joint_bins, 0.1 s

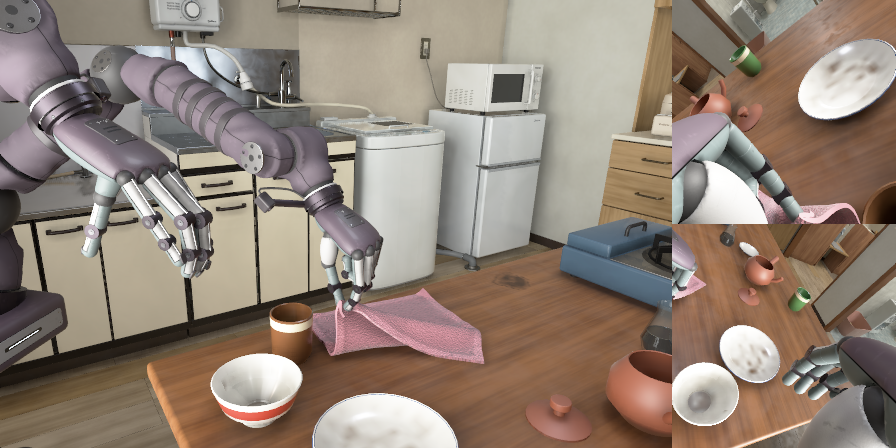R joints -27 10 4 111 -52 45 58, 576 -76 244, 0 0 -100, 100 0 0, 114, tips 15 -24 137, 21 109 141, 4 109 141, -13 110 136, -28 111 118. L joints 5 39 17 82 -31 29 -9, 752 170 88, 5 4 -100, -86 50 -2, 0, tips 15 -27 140, 16 -43 141, 7 -38 66, -9 -37 57, -23 -35 52. Torso joints 332. Camera 893 -524 442, -22 93 -30, 97 23 1

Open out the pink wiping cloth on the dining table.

128 128 128 128 128 128 128 255 128 128 128 128 128 128 128 128 128 128 128 128 128 128 128 129 128 129 128 129 128 127 0 128 128 128 128 128 128 128 128 128 128 128 128 128 128 128 128
